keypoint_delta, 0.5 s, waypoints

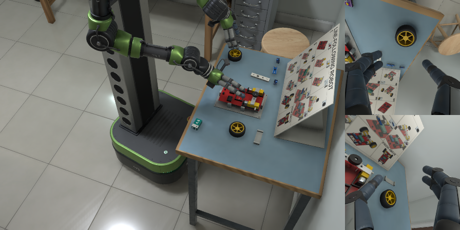R 210 1118 941, 78 16 -60, -21 -84 -50, 82, tips 0 -51 146, 12 49 147, -12 49 147. L 227 1143 1277, 40 91 -11, 22 3 97, 83, tips 0 51 146, 12 -49 147, -12 -49 147. Base. Camera 2059, -4 80 60, 100 5 0

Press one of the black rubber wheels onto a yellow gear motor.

R523464479474539498401613449t500500500i500500500m500500500 L495499507503500507499503499t500500500i500500501m500500500 B500500500
